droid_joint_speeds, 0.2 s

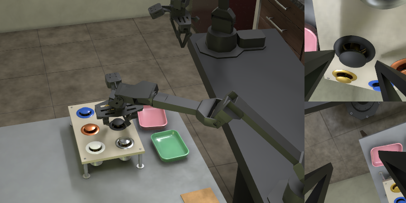R joints 51 9 78 -1 93 50, 316 -155 256, 0 -1 -100, -2 100 -1, 66. L joints 31 54 37 24 72 -54, 568 77 99, 5 -48 -88, 99 15 -2, 58. Camera 671 1409 1131, -13 -80 -58, -99 15 1

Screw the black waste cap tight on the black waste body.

[0.00, 0.00, 0.00, 0.00, 0.00, 0.00, 0.00, 0.34, -0.20, 0.02, -1.04, -0.13, 2.39, 0.12]
